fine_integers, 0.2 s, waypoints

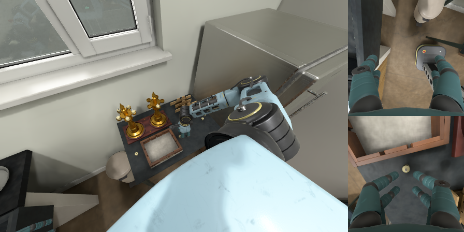R 325 -338 55, 0 0 -100, 89 -45 0, 28, tips 18 -22 131, 19 22 131, -19 22 131, -19 -22 131. L 338 393 210, 0 0 -100, 0 -100 0, 112, tips 19 66 131, 19 -66 131, -19 -66 131, -19 66 131. Base. Head -43 55. Camera 105 -49 765, 42 -39 -82, -68 -73 0
32495,-33776,5483,26761,16433,76,2803,1825,-2212,13072,1857,2211,13128,-1857,2176,13065,-1857,-2171,13095,33820,39316,20997,31405,0,-29,11170,1857,6612,13103,1857,-6615,13100,-1857,-6615,13100,-1857,6615,13100,0,0,0,-7484,9571

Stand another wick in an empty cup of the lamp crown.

32577,-33825,3072,26874,16301,-50,2548,1824,-2010,13070,1857,1905,13130,-1857,1992,13069,-1857,-1938,13099,33845,39307,20996,31405,0,-17,11170,1857,6612,13103,1857,-6615,13100,-1857,-6615,13100,-1857,6615,13100,-3,-5,-1,-7431,9589
